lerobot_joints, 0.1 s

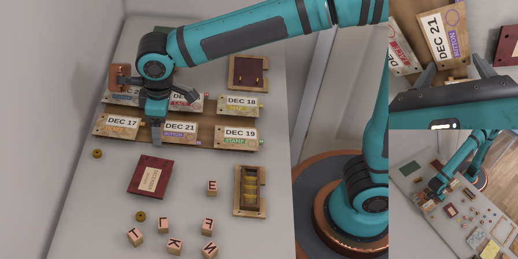R joints 19 2 111 0 67 3, 615 -195 32, 0 0 -100, 38 92 0, 83. Camera 795 606 906, -22 -64 -73, -95 30 2
{"j1.pos": 19.4, "j2.pos": 1.8, "j3.pos": 111.5, "j4.pos": 0.1, "j5.pos": 66.7, "j6.pos": 3.0, "grip.pos": 76}

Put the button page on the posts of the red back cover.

{"j1.pos": 19.5, "j2.pos": 1.8, "j3.pos": 111.4, "j4.pos": 0.1, "j5.pos": 66.8, "j6.pos": 3.3, "grip.pos": 60}
